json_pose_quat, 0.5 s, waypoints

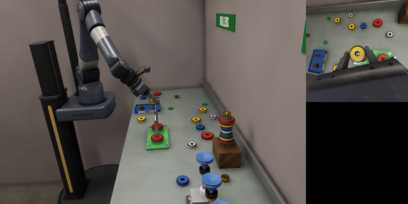R 436 -257 181, 61 22 -76, 35 -94 0, 50. Base. Camera 487 -1329 580, -5 93 -36, 100 2 -9
{"arm": {"position": [0.436, -0.257, 0.181], "rotation": [0.060, -0.924, -0.167, -0.339], "gripper": 0.050}, "base": [0.000, 0.000, 0.000]}

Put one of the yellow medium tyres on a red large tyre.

{"arm": {"position": [0.439, -0.257, 0.120], "rotation": [0.061, -0.924, -0.167, -0.339], "gripper": 0.043}}
